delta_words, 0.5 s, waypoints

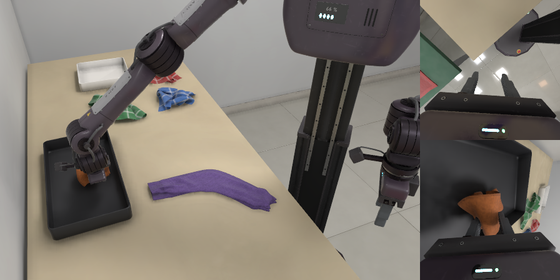R -365 757 874, -26 71 66, -26 -71 66, 38. L 390 622 566, 1 100 0, 39 0 92, 52. Base. Camera 803, 0 60 80, 100 0 0

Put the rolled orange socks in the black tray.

R right 8 up 22 near 20 tipnear 5 tipright 2 L right 0 B500500500
